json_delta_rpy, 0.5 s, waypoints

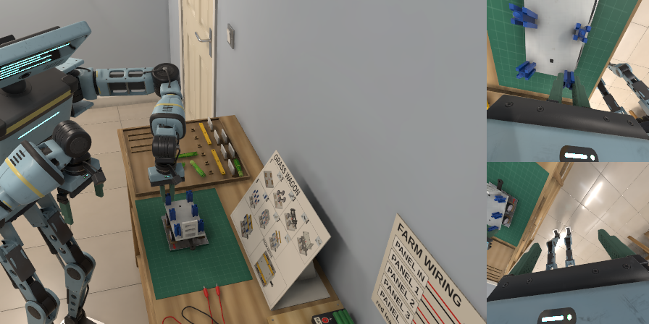R 458 -196 330, 0 0 -100, 0 -100 0, 110. L 475 165 96, 0 0 -100, -73 -68 0, 17. Base. Camera 1216 -944 1220, -32 74 -59, 91 42 5

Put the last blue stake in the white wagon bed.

{"right": {"position": {"x": -0.2, "y": -0.3, "z": 0.0}, "rotation": {"roll": -0.1, "pitch": 0.1, "yaw": 0.0}}, "left": {"position": {"x": 0.0, "y": 0.0, "z": -4.0}, "rotation": {"roll": 0.0, "pitch": -0.1, "yaw": 0.0}, "grip": 0.25}, "base": {"forward": -0.2, "left": 0.3, "turn_left": 0.0}}
